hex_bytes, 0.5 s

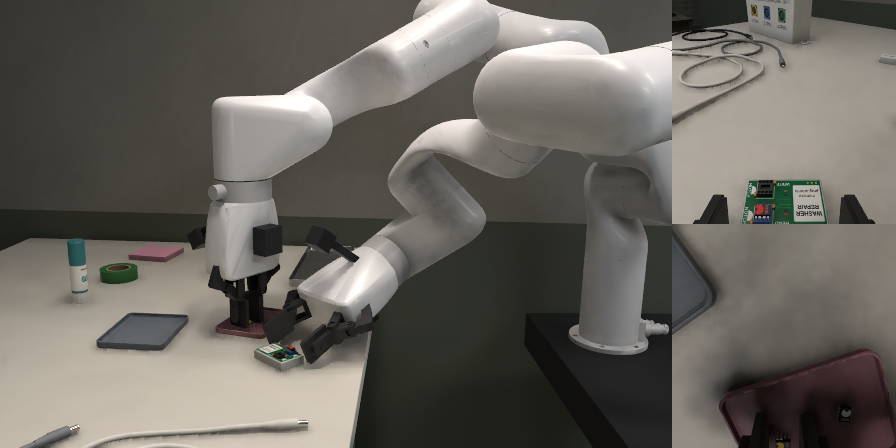R -122 314 894, 0 100 -1, 64 0 77, 19. L -48 321 802, -68 39 -62, -67 0 74, 66. Camera 347, 0 22 98, 100 0 0

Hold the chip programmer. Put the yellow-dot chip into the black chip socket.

7FD8008057F7819800FFF7FF802802800800800812
